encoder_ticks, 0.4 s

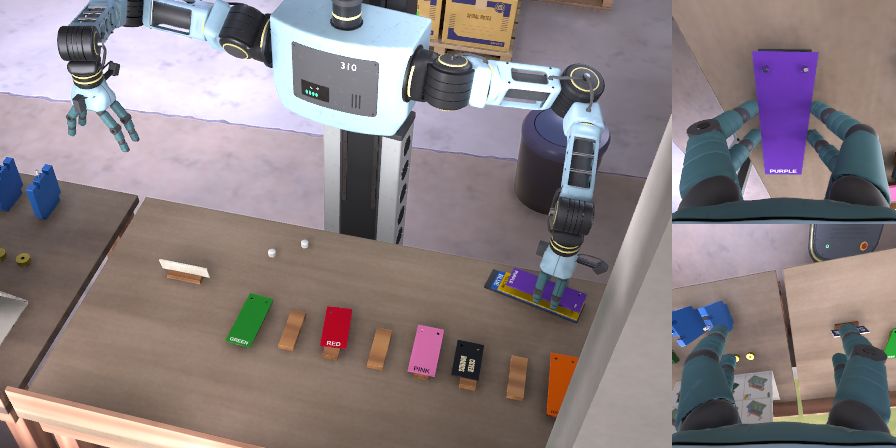R joints 151 85 -133 109 -79 105 114, 388 -413 265, 0 0 -100, 0 100 0, 112, tips 19 -66 131, 19 66 131, -19 66 131, -19 -66 131. L joints 101 123 -116 112 -102 77 -13, 237 548 39, 0 0 -100, 100 -9 0, 51, tips 19 34 131, 19 -33 131, -19 -34 131, -19 34 131. Torso joints 702. Base. Camera 1420 551 1352, -64 -27 -72, -39 92 0
3771,3011,530,3292,1146,3245,3346,112,19,-66,131,19,66,131,-19,66,131,-19,-66,131,3198,3445,728,3325,885,2924,1899,51,19,34,131,19,-33,131,-19,-34,131,-19,34,131,702,0,0,2048

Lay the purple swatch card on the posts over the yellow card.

3771,3011,530,3291,1146,3245,3346,112,19,-66,131,19,66,131,-19,66,131,-19,-66,131,3211,3434,682,3307,871,2891,1901,36,19,32,131,19,-30,131,-19,-31,131,-19,32,131,702,0,0,2048
